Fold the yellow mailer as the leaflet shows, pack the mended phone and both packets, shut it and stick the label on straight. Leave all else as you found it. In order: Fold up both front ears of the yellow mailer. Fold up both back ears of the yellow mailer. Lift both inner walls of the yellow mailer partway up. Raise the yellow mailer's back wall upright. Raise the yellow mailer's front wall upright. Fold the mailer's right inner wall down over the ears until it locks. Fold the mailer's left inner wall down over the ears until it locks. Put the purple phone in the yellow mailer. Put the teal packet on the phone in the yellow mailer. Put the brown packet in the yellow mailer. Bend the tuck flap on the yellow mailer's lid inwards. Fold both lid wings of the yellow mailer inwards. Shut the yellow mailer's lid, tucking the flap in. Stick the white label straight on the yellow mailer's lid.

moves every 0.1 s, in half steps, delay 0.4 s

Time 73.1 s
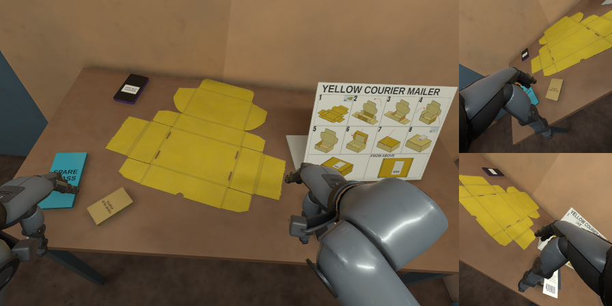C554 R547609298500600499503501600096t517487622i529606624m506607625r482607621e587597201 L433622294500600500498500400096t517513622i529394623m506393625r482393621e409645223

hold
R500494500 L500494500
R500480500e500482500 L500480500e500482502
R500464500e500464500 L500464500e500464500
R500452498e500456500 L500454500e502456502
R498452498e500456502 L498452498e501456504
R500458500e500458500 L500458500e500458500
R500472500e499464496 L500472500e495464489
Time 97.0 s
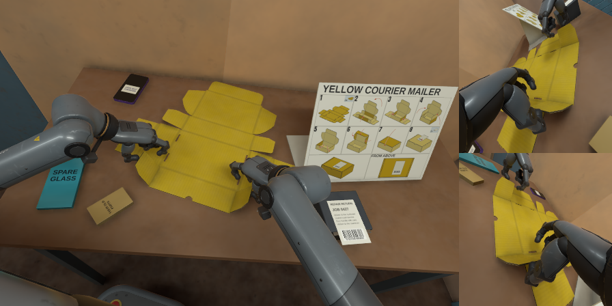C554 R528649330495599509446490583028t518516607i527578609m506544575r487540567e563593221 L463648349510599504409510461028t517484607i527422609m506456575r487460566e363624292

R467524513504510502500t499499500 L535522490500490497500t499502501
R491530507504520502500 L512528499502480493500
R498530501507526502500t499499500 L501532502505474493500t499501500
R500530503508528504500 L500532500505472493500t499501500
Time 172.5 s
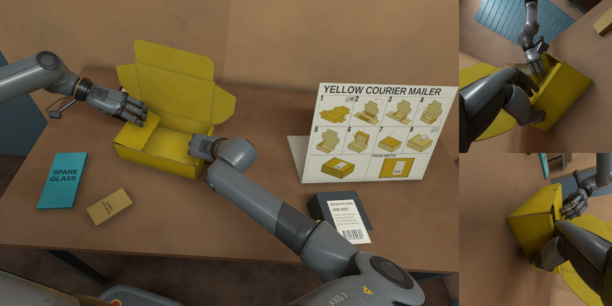C554 R501659364516579560403500526005t516536623i525558624m506558623r486558621e560593259 L445648380548585520416538538043t517483623i526423625m506424624r485423621e351602312

L508524491513488530500t500494500i500504500m500502500r500503500
L506528495512488531500t500496500i500504500m500502500r500503500
L506528498512486531500t500503500i500500501m500501500r500497500
L506526498513486530500
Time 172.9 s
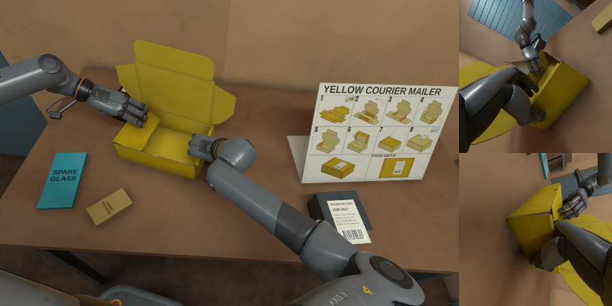C554 R501659364516579560403500526005t516536623i525558624m506558623r486558621e560593259 L445649380541588524412531537040t517481623i526425625m506424624r485427621e350600312

L504524499514486527500
L503518500511488524500i500501499r500499500
L503512500510490520500i500502499
L501506502508494514500t500499500
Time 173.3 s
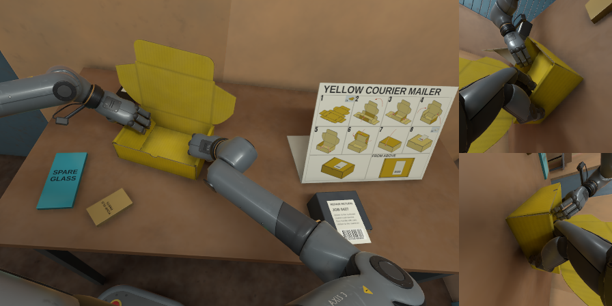C554 R501659364516579560403500526005t516536623i525558624m506558623r486558621e560593259 L446654379516592536405506529035t517478623i526427625m506427624r485430621e349596314

L498504501505496506500
hold
hold
hold
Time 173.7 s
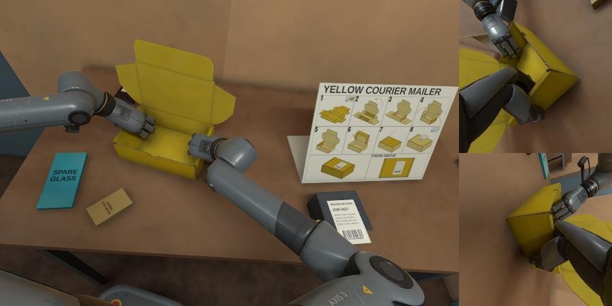C554 R501659364516579560403500526005t516536623i525558624m506558623r486558621e560593259 L446658379498590544403487521038t517480623i526426625m506427624r485426621e352598315

Lt500496500i500499500m500505500r500505500
L497500502
L494500502t500501500m500505500r500505500
L494498502500502500500t500494499i500505499m500502499
L494496502499502498500t501489498i499507499m500503499
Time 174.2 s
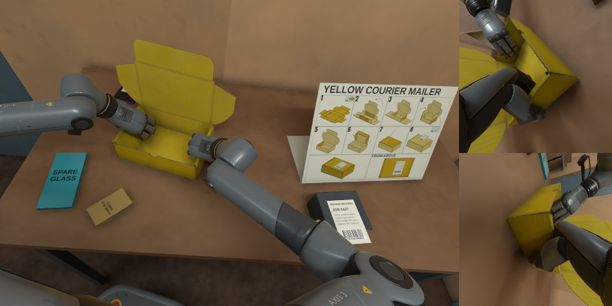C554 R501659364516579560403500526005t516536623i525558624m506558623r486558621e560593259 L446658379493588547403483518037t517480623i526426625m506427624r485426621e352599315

L495496504498504494500t500494499i500504500m500502499
L494498502496506488500t500496500i500504500m500503500r500502500
Rt503510497i500496498m500496499 L494498502496506485500t500496499i500504499m500503499
L494498502496508485500t500494499i500506499m500504499r500503500
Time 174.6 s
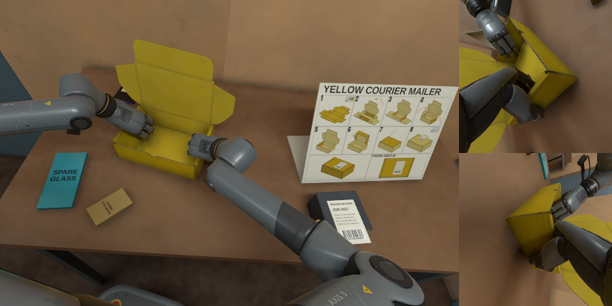C554 R501659364516579560403500526005t516537623i525558624m506558623r486559621e560594259 L445658379493588546403483519033t517477623i526426624m506429625r486432621e352598315

L492496503496508485500t500494499i500506499m500504499e486484498
L490498503496508485500t500493498i500506499m500504499
L490500503496508485500t500493498i499507499m500505499r500501500
L491502505495508484500t501492498i499508499m500505499
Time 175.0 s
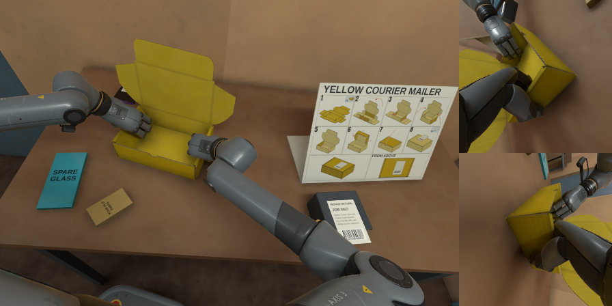C554 R501659364516579560403500526005t516537623i525558624m506558623r486559621e560594259 L444657379502590544403491523025t517472623i526429624m506431624r486434621e349597314

L492500503496506485500t501492498i499509498m500506498r500503499
L494500502498504491500t501491498i499510498m500507498
Lt501490498i499511498m500508498r500504499
Lt501489497i499511497
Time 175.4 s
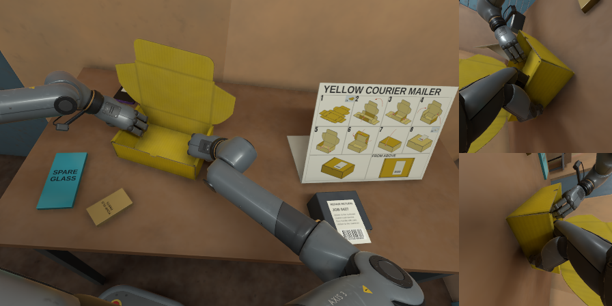C554 R501659364516579560403500526005t517537623i525559624m506558624r486559621e560594259 L443657379515590541404503529021t517469622i526430624m506432624r486435621e347594314

Lt501487496i499512496m500509497
Lt501486496i499513497m500509497
Rt502508498m500495498 Lt501485496i499513497m500509497
Lt501484495r500504499
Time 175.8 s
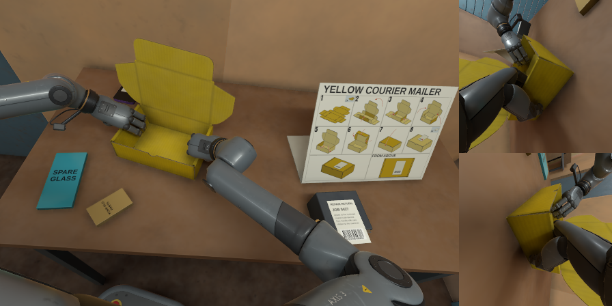C554 R501659364516579560403500526005t517537623i525559624m506559624r486559621e560594259 L443657380523589539406511532020t517468622i526431625m506433625r486436621e346595313

L498500501500500500500t502483494i499514496m500510496
L496502501499502496500
L494502502497504490500t502481493i499515495
L492502503496506488500
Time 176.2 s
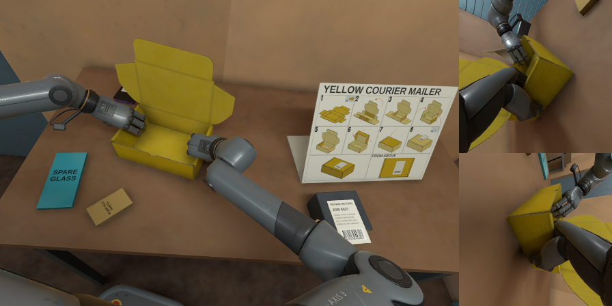C554 R501659364516579560403500526005t517537623i525559624m506559624r486559621e560594259 L443657380523589538406511532019t517468622i525432625m506434625r486436621e346595313

L494502502496508485500t502480493i499517495m500512496r500505498e503506498
L494502502495508484500
L497500502495508484500t502480492i499515495m500511496
L498500501496506485500t502480492i499514495m500510496r500505499
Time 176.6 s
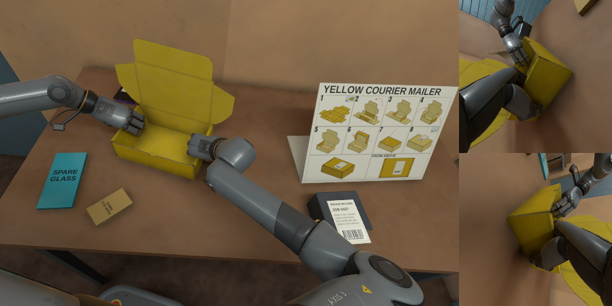C554 R501659364516579560403500526005t517537623i525559624m506559624r486559621e560594259 L442657380527589537407515534017t517467622i525432625m506434625r486436621e346596312

L498500501496506488500t502479492m500509496
Lt503478491r500505499
L499498498499502496500t503477490i499511496m500508496r500505498
Lt503476489r500506498
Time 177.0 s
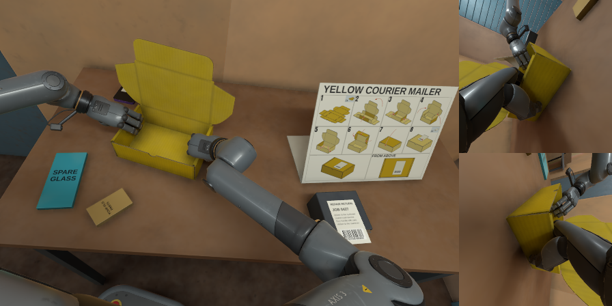C554 R501659364516579560403500526005t517537623i525559624m506559624r486559621e560593259 L442657380540586532411526538007t517463621i525439623m506439624r486438620e347598311

Lt504475489i499512496m500508496
L500498497500502497500t504474488m500509496
L500498497506500501500t503478491i499510497m500507497
L502500496511496507500t503483493i500506498m500505497r500504499
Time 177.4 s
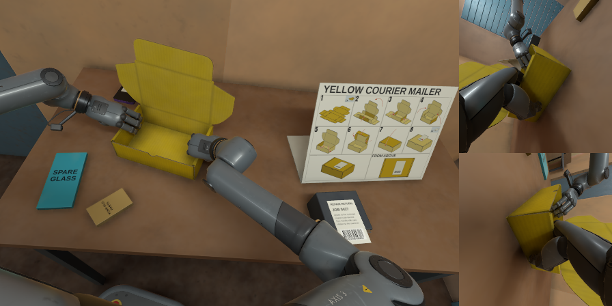C554 R501659364516579560403500526005t517537623i525559624m506559624r486559621e560593259 L442658380543585530413530539006t517463621i525441623m506441624r486439621e348600311

L503502495517490512500t502487495i500504499m500504498
L506504495521488514500t502490497i500503499
L506504495522486515500t501492497i500502499m500504498
L506506495521486517500t501493498
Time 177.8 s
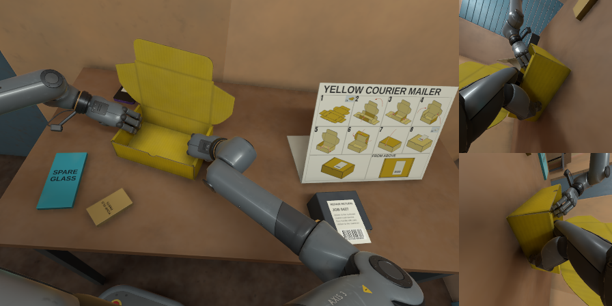C554 R501659364516579560403500526005t517537623i525559624m506559624r486559621e560594259 L442658380542585533412528539004t517462621i525442623m506441624r486440621e348599310

Rt501509497i500496499 L506506495520488515500t501494499i500501500m500503499
L506506495517490512500t501493499i500502500m500504499
L503506495518494504500
L500508497519498498500r500502499
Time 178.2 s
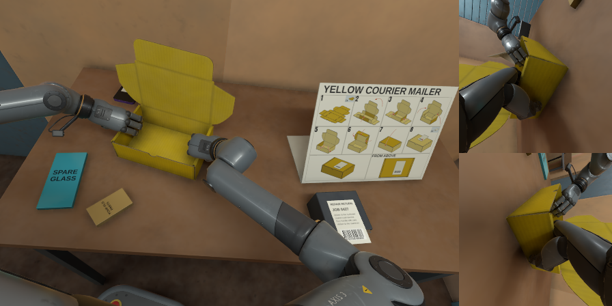C554 R501659364516579560403500526005t517537623i525559624m506559624r486559621e560593259 L442658380527583548406512533005t517462621i525441623m506440624r486440621e344595310

L500510497516500495500t502491497m500504499
L499512498512500496500
L499512498506500498500
L499512498504500499500
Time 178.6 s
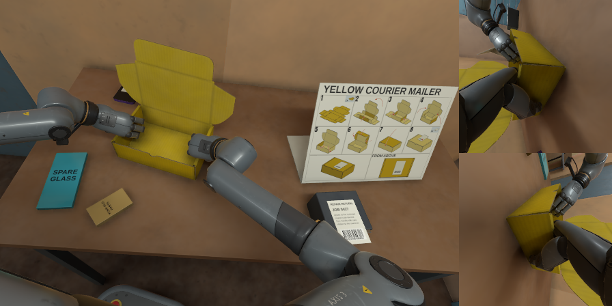C554 R501659364516579560403500526005t516537623i525559624m506558624r486559621e560593259 L442658380517577561404499527006t516463623i525441623m506441624r486441620e343598306

hold
hold
L498518501510502497500
L497524502516502495500r500501500
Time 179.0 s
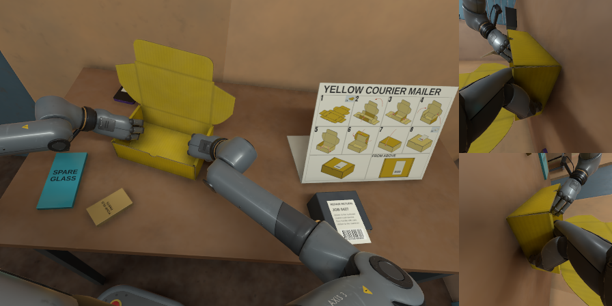C554 R501659364516579560403500526005t516537623i525559624m506558624r486559621e560593259 L442658380519571568404500527006t516464623i525441623m506442624r486441620e343601303

L494528502518502496500t501490497i500503500m500503499r500500501
L493530501513502497500
L491530502510502497500r500501500
Li500502499r500502499
